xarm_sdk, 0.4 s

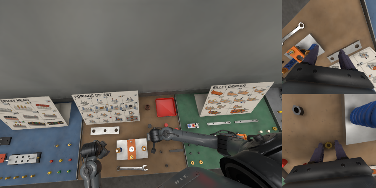R 200 -122 13, 0 0 -100, 42 91 0, 38. L 292 196 147, 0 0 -100, 94 35 0, 66. Base. Head -29 69. Camera 209 -27 996, 32 -17 -93, -48 -88 0
right.set_servo_cartesian([200.3, -122.0, 13.2, -179.9, 0.1, 155.2])
right.set_gripper_position(340)
left.set_servo_cartesian([291.9, 196.3, 147.2, -179.9, -0.1, 110.2])
left.set_gripper_position(593)
base.move(0.0, 0.0, 0.0)
head.move(-28.7, 68.6)

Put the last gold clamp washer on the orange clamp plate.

right.set_servo_cartesian([200.4, -122.6, 12.7, -180.0, 0.1, 155.3])
right.set_gripper_position(0)
base.move(0.1, 0.0, 0.0)
